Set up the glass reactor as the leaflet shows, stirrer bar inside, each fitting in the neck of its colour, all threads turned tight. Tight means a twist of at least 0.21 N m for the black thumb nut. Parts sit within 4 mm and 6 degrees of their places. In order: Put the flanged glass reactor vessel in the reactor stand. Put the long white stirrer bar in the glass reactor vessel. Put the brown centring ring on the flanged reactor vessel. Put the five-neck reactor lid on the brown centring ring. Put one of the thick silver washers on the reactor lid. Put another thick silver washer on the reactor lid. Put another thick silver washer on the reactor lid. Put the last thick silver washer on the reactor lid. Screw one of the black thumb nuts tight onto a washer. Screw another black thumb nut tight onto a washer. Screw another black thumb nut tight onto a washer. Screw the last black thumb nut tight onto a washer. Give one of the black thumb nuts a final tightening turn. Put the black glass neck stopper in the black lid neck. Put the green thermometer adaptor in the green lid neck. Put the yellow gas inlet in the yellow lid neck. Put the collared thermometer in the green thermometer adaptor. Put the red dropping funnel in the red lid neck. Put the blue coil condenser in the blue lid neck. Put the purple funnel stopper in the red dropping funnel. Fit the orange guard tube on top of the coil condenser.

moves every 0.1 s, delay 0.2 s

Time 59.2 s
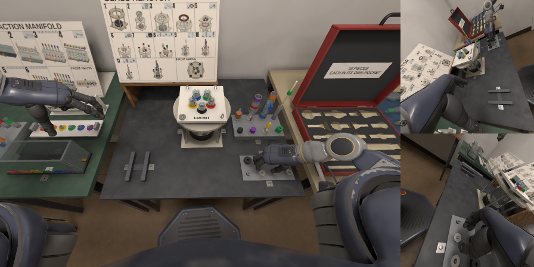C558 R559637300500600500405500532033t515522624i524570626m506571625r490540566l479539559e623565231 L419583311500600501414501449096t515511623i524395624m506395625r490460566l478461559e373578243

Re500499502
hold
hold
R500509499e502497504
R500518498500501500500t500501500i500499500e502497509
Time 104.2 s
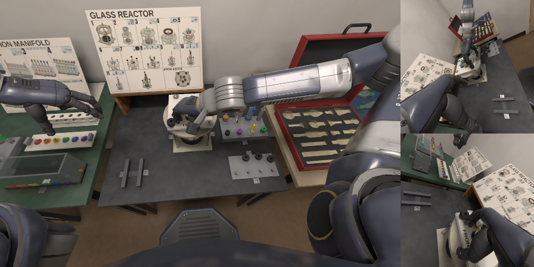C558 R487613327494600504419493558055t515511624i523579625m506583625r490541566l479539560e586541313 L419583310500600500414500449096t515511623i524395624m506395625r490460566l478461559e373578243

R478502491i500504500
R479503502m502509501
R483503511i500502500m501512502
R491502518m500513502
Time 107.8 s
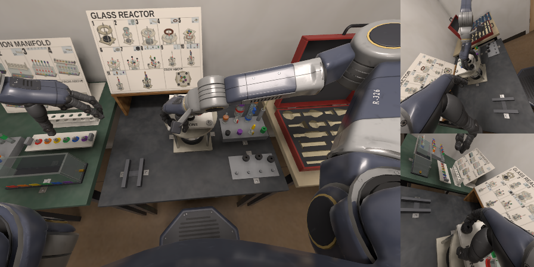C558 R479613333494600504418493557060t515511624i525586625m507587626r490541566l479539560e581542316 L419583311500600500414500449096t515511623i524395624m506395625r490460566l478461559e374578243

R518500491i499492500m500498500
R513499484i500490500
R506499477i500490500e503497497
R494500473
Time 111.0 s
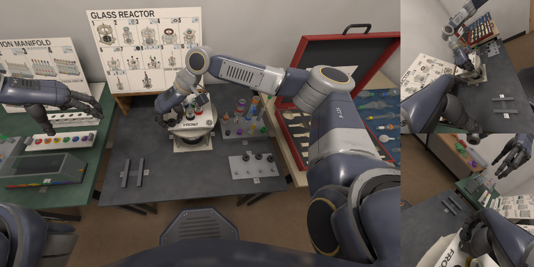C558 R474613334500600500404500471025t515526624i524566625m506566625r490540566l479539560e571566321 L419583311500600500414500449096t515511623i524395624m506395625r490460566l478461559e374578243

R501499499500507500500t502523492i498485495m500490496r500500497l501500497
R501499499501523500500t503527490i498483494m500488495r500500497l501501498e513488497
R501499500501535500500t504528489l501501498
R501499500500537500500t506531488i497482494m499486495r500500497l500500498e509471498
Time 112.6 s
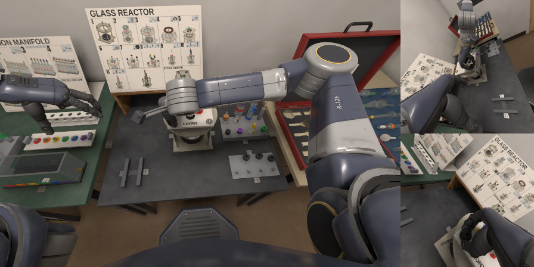C558 R474612334500600500454500589019t511529624i524562625m507563624r490543556l478542551e564555323 L419581311500600500414500449096t515511623i524395624m506395625r490460566l478461559e373577244

R501499500500511500500
R501499500500527500500t514540481
R501499500500536500500e462498503
R501499500500538500500
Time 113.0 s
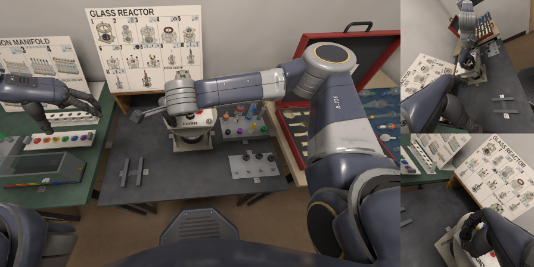C558 R474612334500600500460500592019t511529624i525562625m505563624r490543556l478542551e562555323 L419581311500600500414500449096t515511623i524395624m506395625r490460566l478461559e373577244

R502499499500529500500
R502499499500514500500t517540480i495479491
hold
Rt520540480
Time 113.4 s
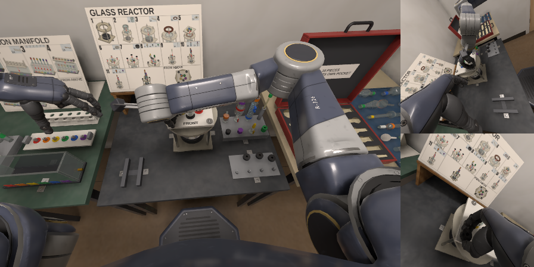C558 R474611334499600500510500599018t508529623i525561625m505563625r490543556l478542551e548556324 L419581311500600500414501449096t515511623i524395624m506395625r490460566l478461559e374576244

hold
R502499499500511499500
R502499499499527499500e472493497
R502500499499537500500t520541479i497478490e466478494
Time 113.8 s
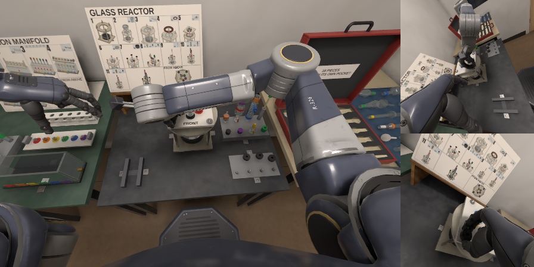C558 R474611334499600501511499599019t509529623i523562625m505563624r490543556l478542551e548556324 L419581311500600500414500449096t515511623i524395624m506395625r490460566l478461559e374576244

R502500499500539500500e465473491
R502499499501529500500e474482492
R501498499500514500500
Ri493477489
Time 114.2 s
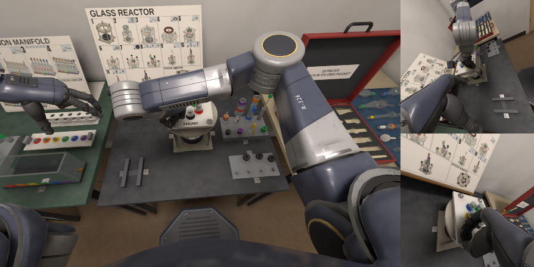C558 R474612334500600500555500583017t507530623i526561625m505564625r490543556l478542551e535549322 L419582311500600500414500449096t515511623i524395624m506395625r490460566l478461559e374577243

hold
Rt522538482i492476489m500485493
Rt512519495i495488496m500493497
Rt500499500i499501500m500501500
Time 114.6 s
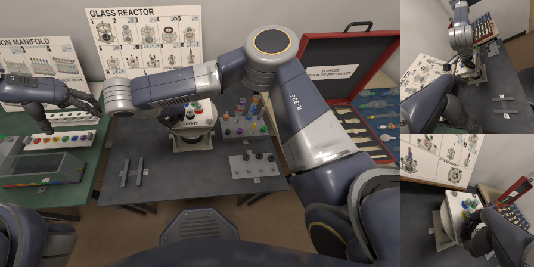C558 R474612333500600500564500577015t506531623i528560625m505562624r490543556l478542551e532547321 L419581311500600500414500449096t515511623i524395624m506395625r490460566l478461559e373577244

Rt500498500i498502500m500502500
Rt501497500i499503500m500503500
Rt502497500i500504500m500504500
Rt505491500i499509500m501510500r500498502l500499502
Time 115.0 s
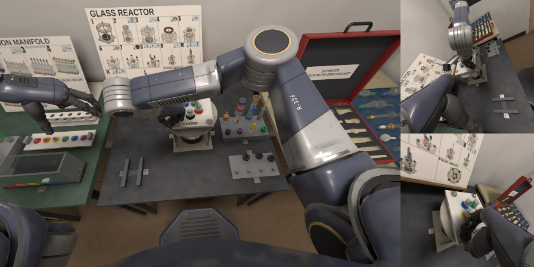C558 R474612334500600500565500576020t504528623i528563625m504564624r490543556l478542551e532547321 L419581311500600500414500449096t515511623i524395624m506395625r490460566l478461559e373577243

Rt509489501i498511500m501510501r500499504l501497503
R501500499t508492501m501506501r500498507l501498505
Rt505498501i497504500l500499503
Rt502501501m501500500r500500504l500500502
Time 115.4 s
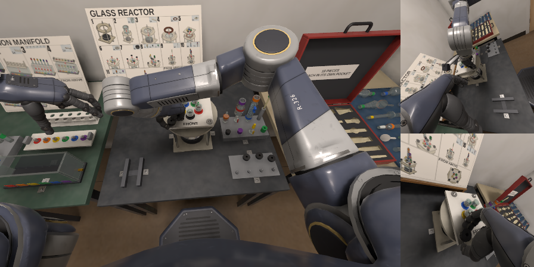C558 R474612334500600500565500576041t512518624i526573625m505574625r490542560l479539554e532547321 L419582311500600500414500449096t515511623i524395624m506395625r490460566l478461559e374577243

R501499499501488500500r500500502l500500502e505483498
R501500499500469500500t501501500r500500502e521475500
R502500499500458500500
R502499499500455500500r500500502l501500502
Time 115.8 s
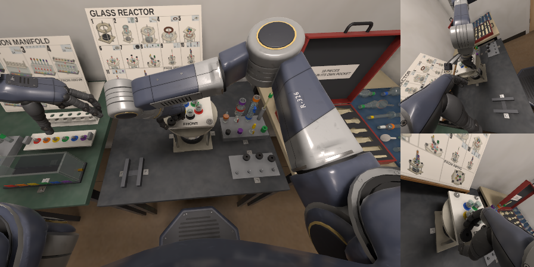C558 R474612334500600500547500589040t514519624i524574625m506574625r490541564l478539557e536541321 L419582311500600500414501449096t515511623i524395624m506395625r490460566l478461559e374577243

R501499499500455501500m500501500r500499501
R501499499499455501500m500499500r500499501
R501499499500467500500t500504500i500496500m500495500l500500501e535500499
R501499499501486501500
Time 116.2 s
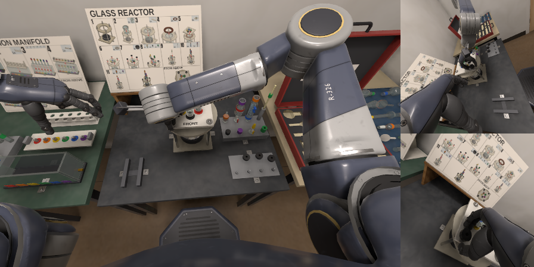C558 R474612334500600500487500599040t515519624i524574625m506574625r490541566l479539559e549540322 L419582311500600500414500449096t515511623i524395624m506395625r490460566l478461559e373577243

R500499499500497501500t500504500i500496500m500495500
Rt500504500i500496500m500495500
Ri500496500m500495500
Rt500504500i500496500m500495500
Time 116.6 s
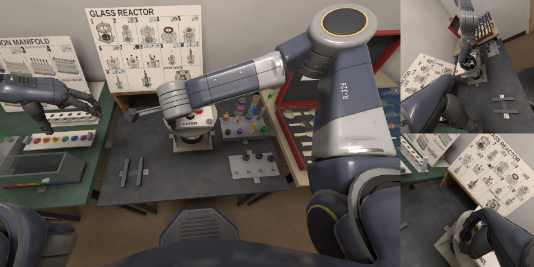C558 R474612334500600500466500594031t515523624i524570625m506568625r490540566l479539560e558540322 L419581311500600500414501449096t515511623i524395624m506395625r490460566l478461559e373577243

Rt500504500i500496500m500495500
Rt500499500i500496500m500501500
Ri500496501m500501500
Ri500498500
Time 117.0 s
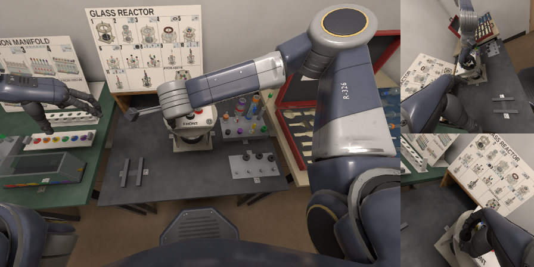C558 R474612334500600500467500594024t515526625i524565625m506565626r490540566l479539560e558540322 L419581311500600500414500449096t515511623i524395624m506395625r490460566l478461559e373577243

Rt501518496i499494498m500490497r500500499l500500499
Rt503530490i498488495m499485494r500500497l501500497
R501500499500511500500t502520494i498492497m499490496
R501499499500528500500t502523493i498490497m499488495r500500497l501501497e472501502
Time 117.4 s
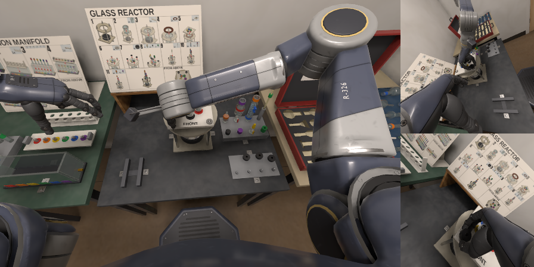C558 R474612334500600500467500594022t515527624i524563625m506564625r490540566l479539559e558540321 L419581311500600500414500449096t515511623i524395624m506395625r490460566l478461559e373577243

R502499500500538500500t503526491i498489496m500486494r500500497l501500497
R502499500500540499500t507530489i498487495m500482492r500500497e461504499
R503499499500530499500t511534486i497486494m499481491r500500497l500500498
R504499499501514500500t515537484i496485494m498478490r500500497l500500498
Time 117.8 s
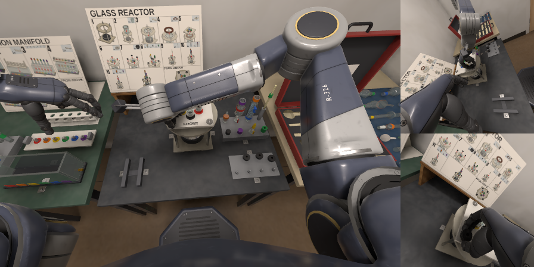C558 R474612334499600500509500600019t508529623i524561624m506565625r490540562l479539555e549541322 L419582311500600500414500449096t515511623i524395624m506395625r490460566l478461559e374577243

Rt518538482i496485494m498477489l500500498
Rt519538482m499478489r500501498l500501498
Rt519538482i497483493
R501499499499510500500
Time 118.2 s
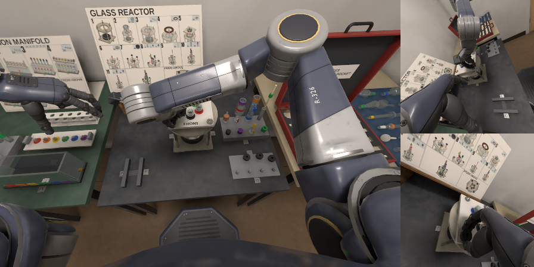C558 R474612334500600501528499596018t507529623i524561624m509563625r491540558l479539553e541542322 L419581311500600500414500449096t515511623i524395624m506395625r490460566l478461559e374577243

R501499500499526500500m502482491r499501499l500501499e476506497
R500499500500536500500i495480492m503488494e468499493
R499499500500539500500e467493490
R498499500500529500500t520537482i494479491r500501499e475493491
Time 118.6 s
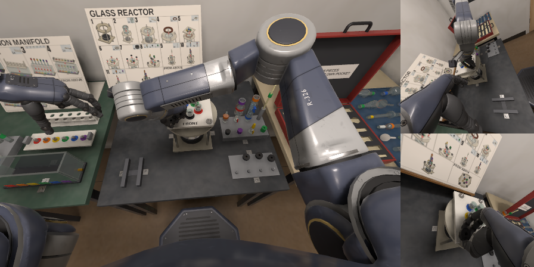C558 R474612334500600500552500586014t508531623i526562625m504557623r490541557l478541551e536543321 L419581311500600500414500449096t515511623i524395624m506395625r490460566l478461559e373577244

R499498500500513500500
Rt524534483r500502499l500501500
hold
R497498502t522533483i498479491
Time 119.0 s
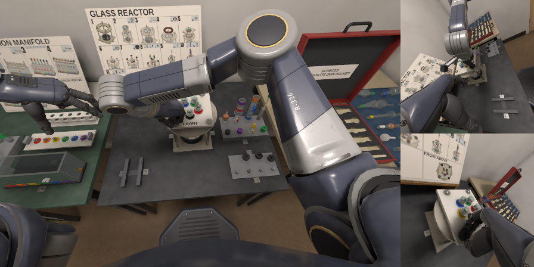C558 R475612333501600500577499564011t505534622i522563625m504557623r490542556l478541551e527541319 L419581311500600500414500449096t515511623i524395624m506395625r490460566l478461559e373577244

Rt512517495i499490497m501495498
Rt499500500i499500500m500501500r500499500l500499500
Rt499498500i499501500m500503501
Rt500497500i499503500m499503500
Rt502497500i500503500m500503500
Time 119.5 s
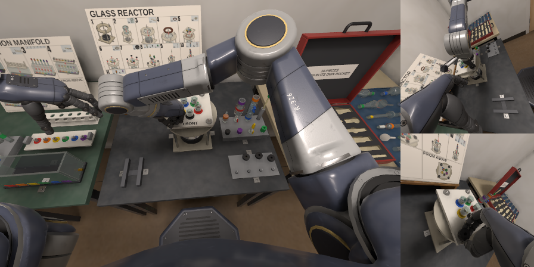C558 R475612333501600500577499564013t504533622i523564625m504558623r490543556l478542551e527541319 L419581311500600500414500449096t515511623i524395624m506395625r490460566l478461559e373577244

Rt506490501i500509500m500510500r500499502l501499502
Rt511486502i501509500m501515501r500499504l501499503
Rt513487502i501505500m502514501l501498504
R501499499500500501500t507495501i501502500m502506501r500499506l501499505
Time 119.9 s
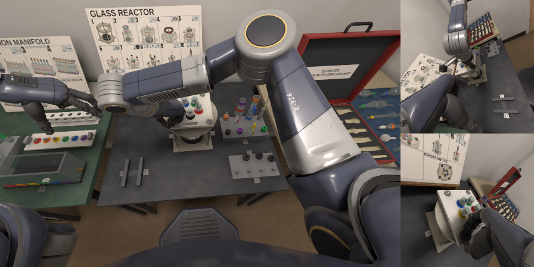C558 R474612334501600500577499564033t508523623i522572625m504569624r490541558l478540553e527541318 L419582311500600500414500449096t515511623i524395624m506395625r490460566l478461559e374577243

Rt502500501l500500503
Rt500503500r500500504l500500503
Rr500500502
R501495499t500501500r500500502l500500502
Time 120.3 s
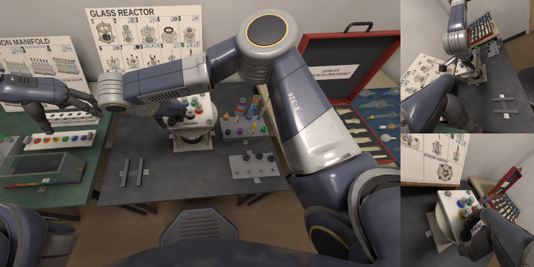C558 R474612334500600500577500564042t515518624i523574625m506575625r490540563l478540557e527540318 L419581311500600500414500449096t515511623i524395624m506395625r490460566l478461559e373577243

R501488499
R504481500500498500500t500503500i500499500m500499500
R508476501500494500500t501513498i500494499m500494499r500500498l501500499e512482498
R519478503500488500500t500505500i500498500m500498500r499500500l501500500e526479500
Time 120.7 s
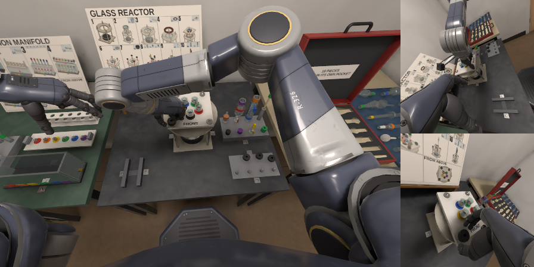C558 R475607334500600500576500565040t515520624i523574625m506574625r490540566l478540559e529538318 L419582311500600500414500449096t515511623i524395624m506395625r490460566l478461559e374577243

R533485506500483500500t501513497i500494499m500494498r500500498l501500498e543480502
R547495506500477500500t499493501i500503501m500502501r500500501l500500501e561487503
R556503504500471500500e578500502
R559510501500467500500r500500502e585503493
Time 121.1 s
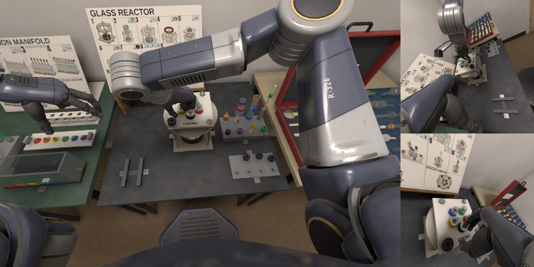C558 R488601336500600500557500582024t516530623i523569625m506569624r490540564l479539558e548530318 L419581311501600500414501449096t515511623i524395624m506395625r490460566l478461559e374577244

R557516496500465500500e589513483
R553519492499464500500e591528472
R548521489499465500500e588537460
R546523488500466500500e580541446
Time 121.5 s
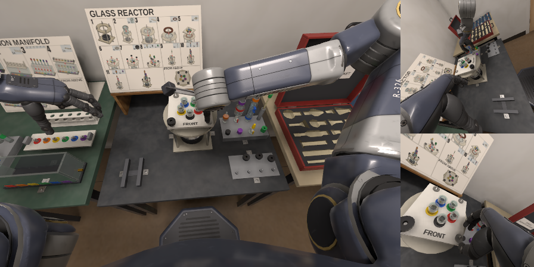C558 R510606336500600500514500599037t514521624i523573625m506573625r490540566l479539559e576533315 L419582311500600500414501449096t515511623i524395624m506395625r490460566l478461559e373577243

R544526486500466500500e570531433
R542528484500466500500e551512429
R536527485500470501500e532497439
R528525487500475501500e517489458
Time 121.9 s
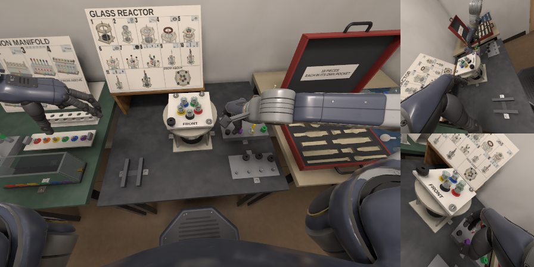C558 R529617330501600499461501592038t514521624i523573626m506573625r490540566l479539559e611548292 L419582311500600500414500449096t515511623i524395624m506395625r490460566l478461559e373577243

R524524488500478500500e505482476
R522525488500480500500e500477488
R520527490501482500500e500492494
R519529490501482500500e508523487
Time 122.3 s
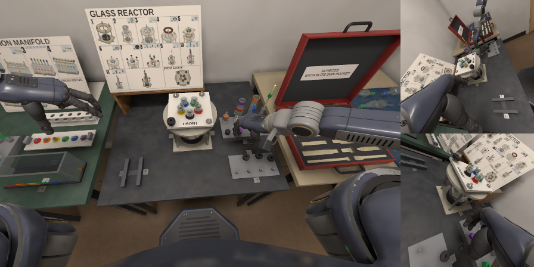C558 R541629325500600500429500571038t514520624i523573626m506573625r490540566l479539559e621544272 L419581311500600500414500449096t515511623i524395624m506395625r490460566l478461559e373577244

R515529490500483500500e512545481
R509527491500486500500
R504522495500489500500
R502514498500493500500
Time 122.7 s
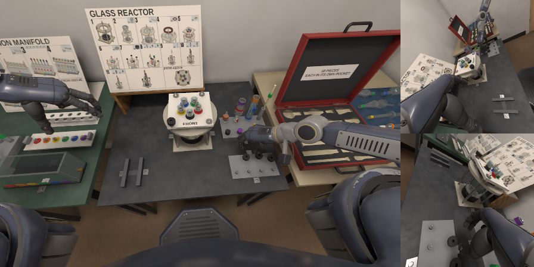C558 R549643320500600500413500549038t514520624i523573626m506573625r490540566l479539559e624556265 L419581311500600500414500449096t515511623i524395624m506395625r490460566l478461559e373577244

R501507499
R500503499500499499500
hold
hold
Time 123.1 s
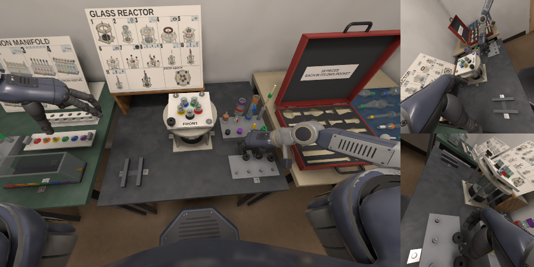C558 R549648320500600500410500543038t514520624i523573626m506573625r490540566l479539559e624561264 L419582311500600500414500449096t515511623i524395624m506395625r490460566l478461559e373577244

R500510499
R500519498t501501500i500499500m500499500
R500521499t501506499i500497499m500497499r500500499e499514503
R500518499t500504500i500496500m500497500r500500499e498512504
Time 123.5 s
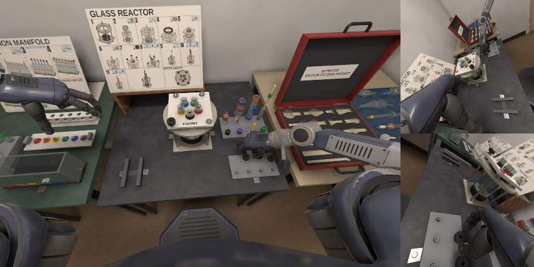C558 R549651320500600500410500543038t515520624i523573626m506573625r490540566l479539559e624562265 L419582311500600500414500449096t515511623i524395624m506395625r490460566l478461559e373577244

R500510499t500504500i500495500m500495500r500501500e499507502
Rt500502500r500500501e500502500
Rt500503500i500495500m500495500
Rt500503500i500495500m500495500
